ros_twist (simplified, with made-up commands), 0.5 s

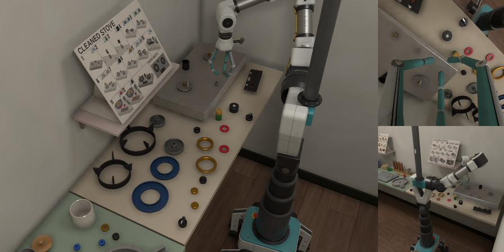R 395 -315 229, 0 0 -100, 0 100 0, 37, tips 0 -25 198, 21 12 198, -21 12 198. Base. Camera 27 1229 1434, 23 -67 -70, -94 -33 0

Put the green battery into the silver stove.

twist: {linear: {x: -0.009, y: -0.024, z: -0.001}, angular: {x: 0.01, y: -0.01, z: -0.04}}
gripper: {position: 0.049}
thumb: {thumb_x: 0.000, thumb_y: -0.009, thumb_z: 0.002}
index: {index_x: 0.010, index_y: 0.007, index_z: 0.003}
middle: {middle_x: -0.010, middle_y: 0.007, middle_z: 0.003}
cmd_vel: {linear: {x: 0.000, y: 0.000}, angular: {z: 0.000}}
